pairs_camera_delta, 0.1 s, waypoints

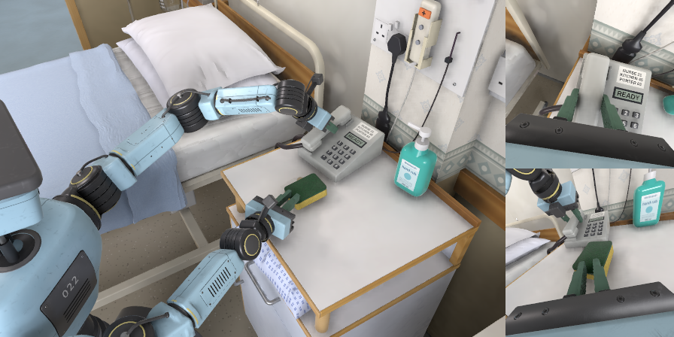R 97 72 1043, 59 -45 67, 80 38 -46, 14. L 211 -123 1175, 58 24 78, 61 51 -61, 40. Camera 812, -6 -72 -69

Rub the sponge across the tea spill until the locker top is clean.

R: position x=-12 y=-5 z=+8 rotation rx=-0.2 ry=+0.1 rz=+0.4 | L: position x=+0 y=+0 z=+0 rotation rx=-0.1 ry=+0.1 rz=-0.1 grip=-6
